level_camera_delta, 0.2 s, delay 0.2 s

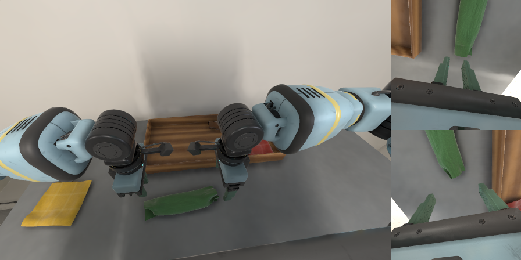R 80 400 201, -1 100 0, -12 0 99, 88. L -145 399 180, 0 100 0, 12 0 -99, 26. Base. Head -7 45. Camera 512, 0 70 71, 100 0 0

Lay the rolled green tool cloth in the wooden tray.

R500500500 L513500500 B502512500 E501500
